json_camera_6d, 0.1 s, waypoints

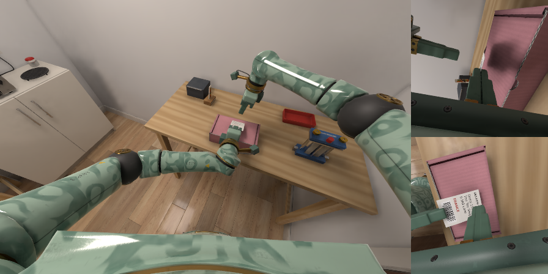R 160 -116 630, -15 55 82, 34 -75 57, 0. L 128 -34 613, 31 -53 79, -11 80 58, 0. Base. Head 2 53. Camera 1409, 0 -60 -80
{"right": {"position": [0.160, -0.116, 0.630], "rotation": [-0.930, -0.361, 0.072, 0.336, -0.752, 0.567], "gripper": 0.000}, "left": {"position": [0.128, -0.034, 0.613], "rotation": [0.943, 0.273, -0.193, -0.113, 0.804, 0.583], "gripper": 0.000}, "base": [0.000, 0.000, 0.000], "head": [0.036, 0.925]}

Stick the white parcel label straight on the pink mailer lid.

{"right": {"position": [0.160, -0.107, 0.642], "rotation": [-0.932, -0.356, 0.069, 0.331, -0.755, 0.567], "gripper": 0.000}, "left": {"position": [0.128, -0.029, 0.628], "rotation": [0.942, 0.273, -0.193, -0.114, 0.804, 0.583], "gripper": 0.000}, "base": [0.000, 0.000, 0.000], "head": [0.023, 0.924]}
